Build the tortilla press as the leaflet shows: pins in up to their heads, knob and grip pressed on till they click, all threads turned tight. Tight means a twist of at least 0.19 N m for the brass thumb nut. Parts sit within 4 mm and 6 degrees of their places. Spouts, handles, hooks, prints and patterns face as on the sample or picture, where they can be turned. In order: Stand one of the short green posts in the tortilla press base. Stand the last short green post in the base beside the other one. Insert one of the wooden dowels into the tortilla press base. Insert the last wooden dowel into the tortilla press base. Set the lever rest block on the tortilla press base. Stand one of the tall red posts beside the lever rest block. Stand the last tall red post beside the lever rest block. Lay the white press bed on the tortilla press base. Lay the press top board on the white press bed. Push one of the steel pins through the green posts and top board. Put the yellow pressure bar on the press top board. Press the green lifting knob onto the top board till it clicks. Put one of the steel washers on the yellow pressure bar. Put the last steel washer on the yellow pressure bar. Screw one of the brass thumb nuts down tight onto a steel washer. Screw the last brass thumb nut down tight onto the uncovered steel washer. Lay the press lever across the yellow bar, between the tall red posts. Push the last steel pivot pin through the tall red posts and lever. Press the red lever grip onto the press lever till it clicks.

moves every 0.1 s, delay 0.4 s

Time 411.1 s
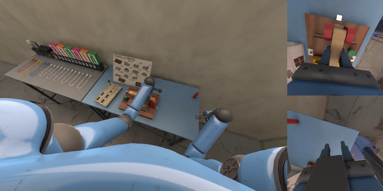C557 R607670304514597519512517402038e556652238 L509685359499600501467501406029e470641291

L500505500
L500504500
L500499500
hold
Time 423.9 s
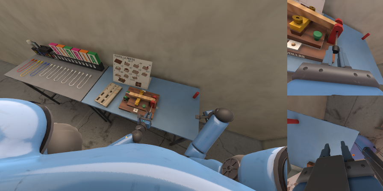C557 R607670304514597519512517402038e556652238 L511687325540541582591474468020e421647236

L503500507
L503500508
L503500508
L503500507
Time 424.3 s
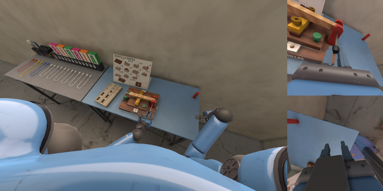C557 R607670305514597519512517402038e556652239 L512687328540541582591474468020e423647237

L503500507
L503500507
L503500508
L503500508
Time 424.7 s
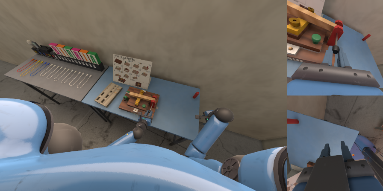C557 R607670305514597519512517402038e556652239 L513687330540541582591474468020e425648237

L503500508
L503500508
L503500508
L503500507
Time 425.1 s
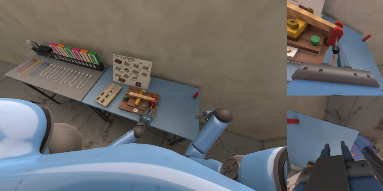C557 R607670305514597519512517402038e556652239 L514687332540541582591474468020e427648238

L503500507
L503500508
L503500508
L503500508
